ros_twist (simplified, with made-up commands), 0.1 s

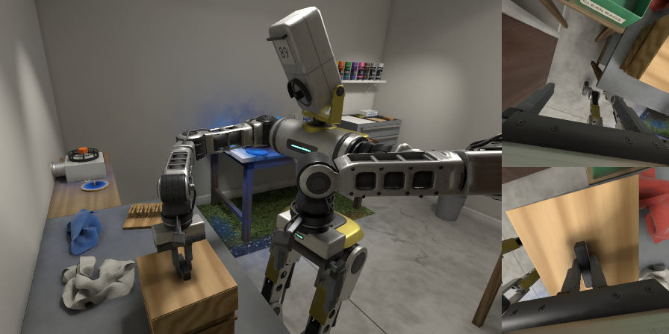R 505 3 177, -3 4 -100, 98 -17 -4, 18. L 400 280 280, 0 0 -100, 0 -100 0, 110. Base. Camera 737 530 650, -59 -72 -35, -78 62 4

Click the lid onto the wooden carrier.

right_twist: {linear: {x: -0.003, y: 0.001, z: -0.018}, angular: {x: -0.13, y: -0.10, z: 0.00}}
right_gripper: {position: 0.000}
left_twist: {linear: {x: 0.000, y: 0.000, z: 0.000}, angular: {x: 0.00, y: 0.00, z: 0.00}}
left_gripper: {position: 0.110}
cmd_vel: {linear: {x: 0.000, y: 0.000}, angular: {z: 0.00}}
